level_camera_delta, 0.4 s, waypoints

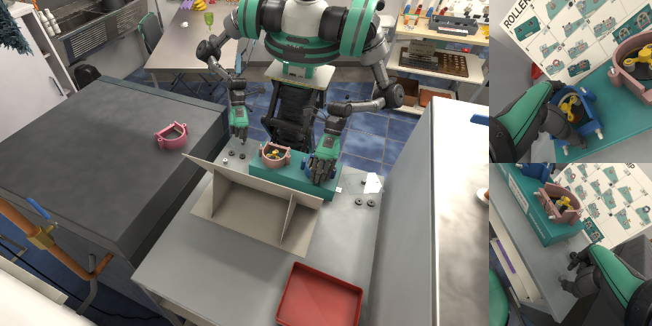R -21 787 885, 0 100 0, 8 0 -100, 12, tips 15 28 125, 15 65 125, 7 43 74, -10 40 66, -21 39 60. L 253 755 672, 0 100 -1, 41 0 91, 96, tips 15 13 123, 21 -113 120, 4 -106 125, -12 -105 122, -28 -103 103. Base. Camera 834, -2 73 68, 100 2 0

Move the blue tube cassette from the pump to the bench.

R545448464500499500501t500500500i500500500m500500500l500500500 L499457499500500500496t500482504i500508503m500507501r500500501l500500500 B500500500
